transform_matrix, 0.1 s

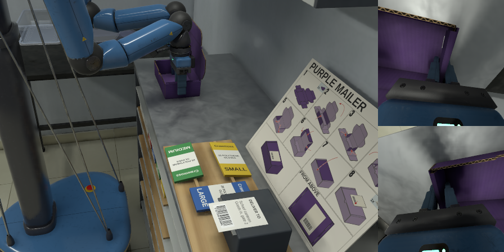R 440 -95 31, 1 -10 -99, -1 99 -10, 22. L 458 94 15, 0 -1 -100, -3 100 -1, 13. Base. Camera 169 -1210 637, 22 81 -55, 97 -24 4
right matrix: -1.000 -0.008 0.009 0.440 -0.009 0.995 -0.102 -0.095 -0.008 -0.102 -0.995 0.031; gripper: 0.022
left matrix: -1.000 -0.030 -0.001 0.458 -0.030 1.000 -0.009 0.094 0.002 -0.009 -1.000 0.015; gripper: 0.013
base: 0.000 0.000 0.000

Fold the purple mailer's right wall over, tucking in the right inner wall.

right matrix: -1.000 -0.004 0.003 0.441 -0.004 0.992 -0.124 -0.099 -0.002 -0.124 -0.992 0.026; gripper: 0.013
left matrix: -0.999 -0.039 -0.009 0.459 -0.039 0.999 -0.001 0.095 0.009 0.000 -1.000 0.003; gripper: 0.000
